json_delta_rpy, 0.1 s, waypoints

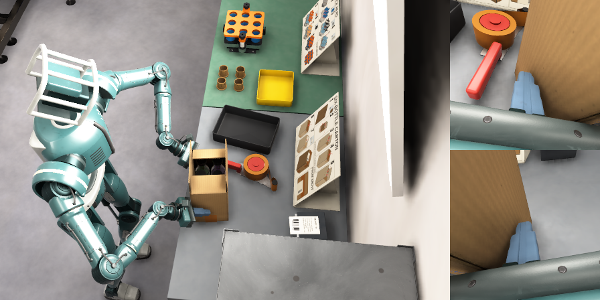R 510 -91 950, 81 32 -49, 38 -93 1, 0. L 485 136 949, 86 -16 -48, -18 -98 0, 0. Base. Camera 726 -1040 2703, -8 58 -81, 99 12 -2

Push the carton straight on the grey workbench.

{"right": {"position": {"x": -0.5, "y": 0.9, "z": 0.1}, "rotation": {"roll": 0.3, "pitch": 0.7, "yaw": -0.3}}, "left": {"position": {"x": 6.6, "y": -15.4, "z": 0.0}, "rotation": {"roll": -0.4, "pitch": 0.4, "yaw": -2.9}}, "base": {"forward": -0.4, "left": 0.0, "turn_left": 0.0}}
